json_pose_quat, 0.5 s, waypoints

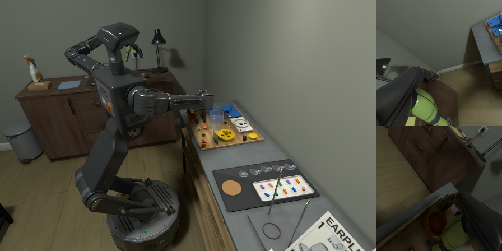R 513 68 31, 1 0 -100, 3 100 0, 71, tips 15 4 124, 24 90 126, 6 90 125, -10 40 66, -22 39 60. L 314 483 385, 0 0 -100, -100 0 0, 96, tips 15 12 123, 21 -106 124, 4 -106 125, -13 -107 122, -28 -104 102. Base. Camera -307 -1000 815, 49 68 -55, 80 -60 -3
{"right": {"position": [0.513, 0.068, 0.031], "rotation": [0.005, 0.014, 1.000, 0.000], "gripper": 0.071, "thumb": [0.015, 0.004, 0.124], "index": [0.024, 0.090, 0.126], "middle": [0.006, 0.090, 0.125], "ring": [-0.010, 0.040, 0.066], "little": [-0.022, 0.039, 0.060]}, "left": {"position": [0.314, 0.483, 0.385], "rotation": [0.001, 0.707, -0.707, 0.000], "gripper": 0.096, "thumb": [0.015, 0.012, 0.123], "index": [0.021, -0.106, 0.124], "middle": [0.004, -0.106, 0.125], "ring": [-0.013, -0.107, 0.122], "little": [-0.028, -0.104, 0.102]}, "base": [0.000, 0.000, 0.000]}

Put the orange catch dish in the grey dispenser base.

{"right": {"position": [0.513, 0.068, 0.032], "gripper": 0.053, "thumb": [0.015, 0.013, 0.124], "index": [0.024, 0.083, 0.126], "middle": [0.006, 0.080, 0.125], "little": [-0.021, 0.039, 0.060]}, "left": {"rotation": [0.000, 0.707, -0.707, 0.000]}}
